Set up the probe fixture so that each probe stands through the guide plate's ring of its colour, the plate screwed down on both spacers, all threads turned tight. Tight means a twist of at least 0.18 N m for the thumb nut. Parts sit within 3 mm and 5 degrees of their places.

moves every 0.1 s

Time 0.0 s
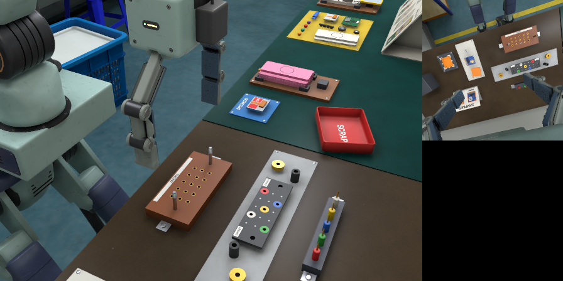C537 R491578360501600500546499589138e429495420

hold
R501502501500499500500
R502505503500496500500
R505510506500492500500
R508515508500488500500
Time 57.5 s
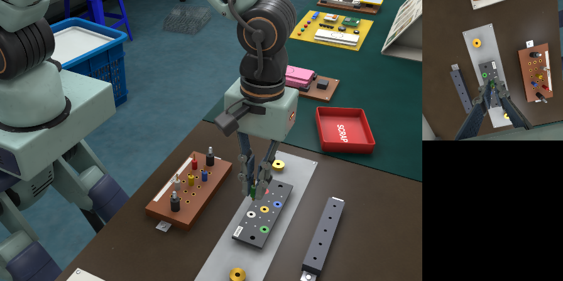C537 R516625388501600499410501544010e451504413

R452500521
R452504521
R454508520
R461518517
R470525513
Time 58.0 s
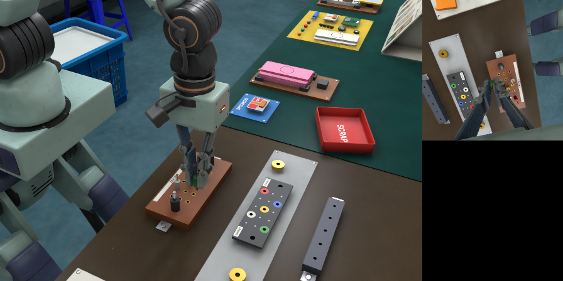C537 R492630398500600499410501544010e436497420

R483525508
R493518503
R499510500
hold
R500500500
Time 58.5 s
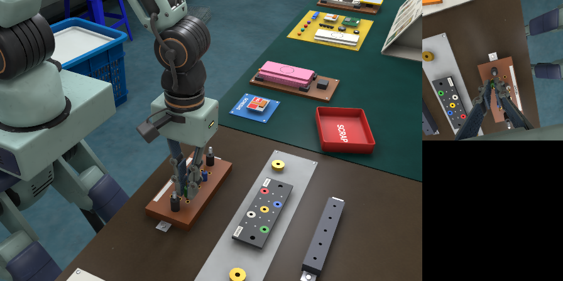C537 R489637399500600500410500544010e439498419

hold
hold
R500502500
R500505500
R500507500
R500507500
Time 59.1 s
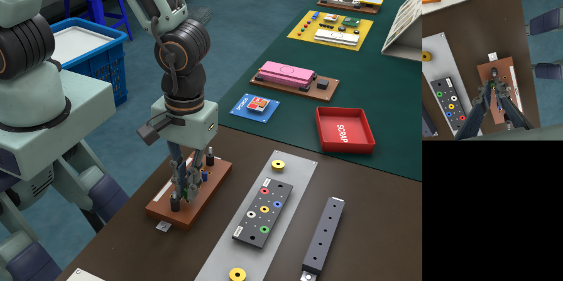C537 R489639399500600500410500544010e441498418

R500507500
R500507500
hold
hold
hold
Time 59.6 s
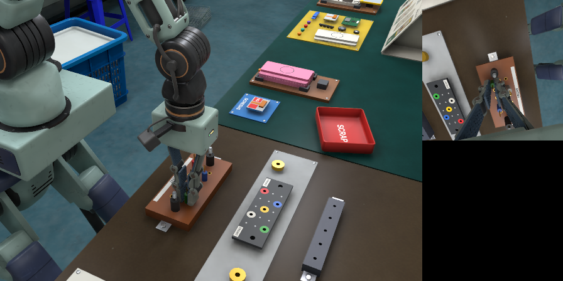C537 R489641399500600500410500544010e443499417

R500500500500500500513
hold
hold
hold
hold
hold
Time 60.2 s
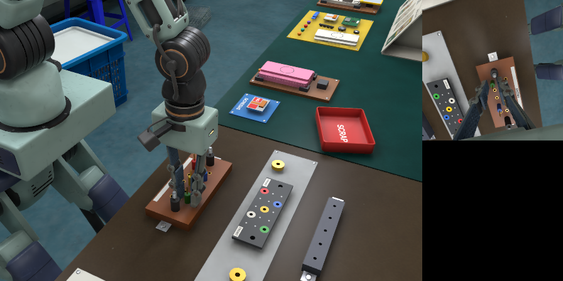C537 R489642399500600500410500544023e443499417

R500494500
R501486500
R504476499
R509469498500500500540
R521471497500500500540
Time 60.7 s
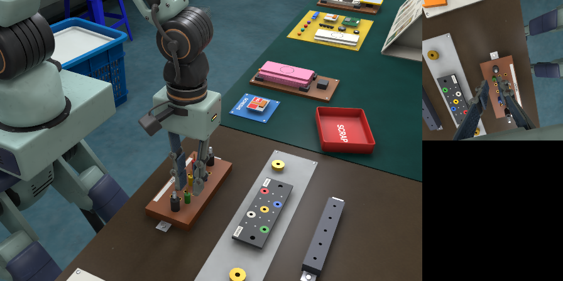C537 R491632399500600500410500544023e436497420

R534478496500500500540
R543488494500500501540e524508496
R547496493500500500534
R548505493
R544512494
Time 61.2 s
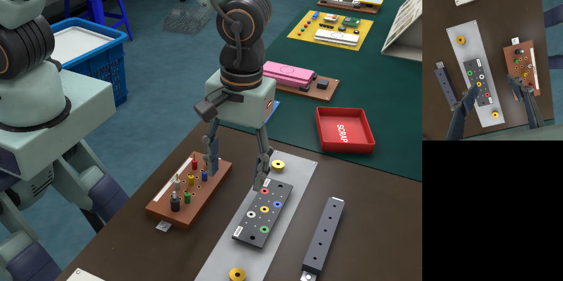C537 R513626396500600500410500544076e448502418

R536521495
R525527496
R513524498
R505517499500500499500
R500508500
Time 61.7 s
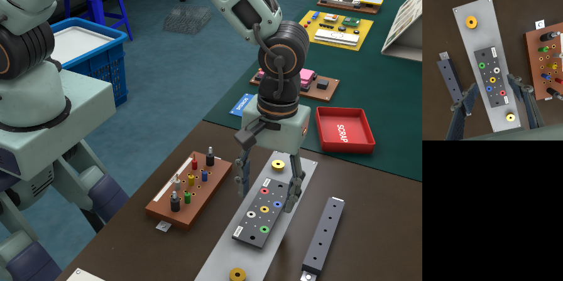C537 R525638394500600500410500544076e462510413

R499503500
hold
hold
R500507500
R500513500
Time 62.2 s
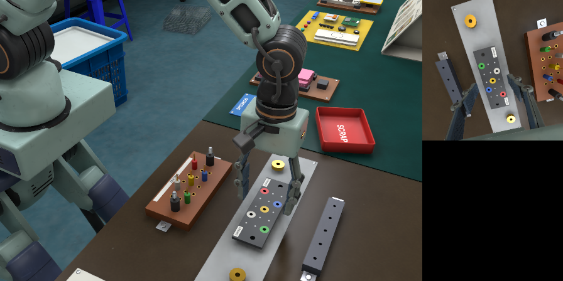C537 R525639395500600500410500544076e462511413

R500515500
R500512500
hold
R500502500
hold
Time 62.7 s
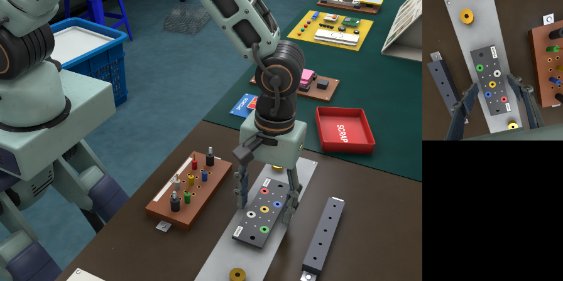C537 R525644395500600500410500544076e465513412

R500500500500500500460
R500500500500500500460
R500500500500500500460
R500500500500500500460
R500500500500500500490
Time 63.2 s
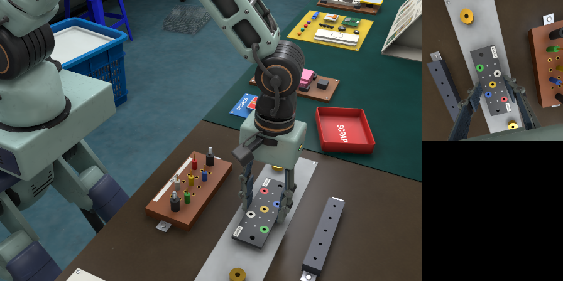C537 R525645395500600500410500544055e465513412

R500500500500500500490
R500500500500500500490
hold
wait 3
R500492500
R499483501
